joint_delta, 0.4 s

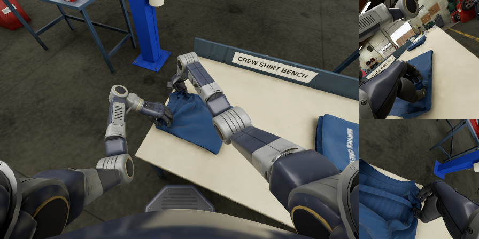R joints -15 56 -17 32 14 -65 -28, 636 -15 45, -7 -34 -94, 66 69 -30, 24, tips 15 27 124, 21 66 125, 4 67 125, -12 66 122, -28 68 109. L joints -3 27 14 60 52 -107 -97, 438 70 45, -16 -39 -91, 10 91 -41, 24, tips 15 -27 124, 21 -66 125, 4 -67 125, -13 -67 122, -27 -68 109. Torso joints 641. Base. Head 0 60. Camera 101 1 685, 49 0 -87, 0 -100 0

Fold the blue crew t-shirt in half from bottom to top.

R505499516541525486483499t500500500i500500500m500500500r500500500l500500500 L512515490547478467531501t500500500i500499500m500500500r500500499l500500500 B500500500
